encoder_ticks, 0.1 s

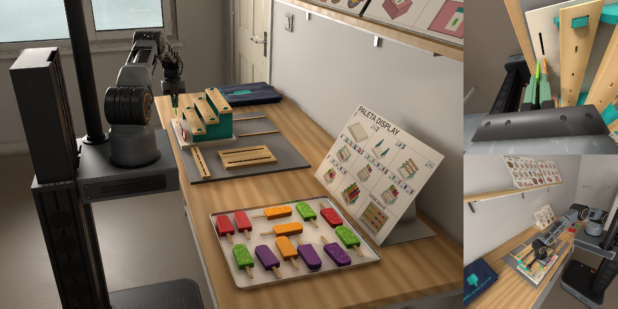R joints -71 63 56 -2 66 162, 253 556 136, 0 -10 -100, 100 1 0, 3. Torso joints 579. Base. Camera 67 -1210 775, 22 87 -45, 97 -25 -1
1235,2761,2690,2027,2802,3889,3,579,0,0,2048

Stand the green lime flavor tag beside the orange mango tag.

1232,2871,2531,2028,2851,3890,0,579,0,0,2048
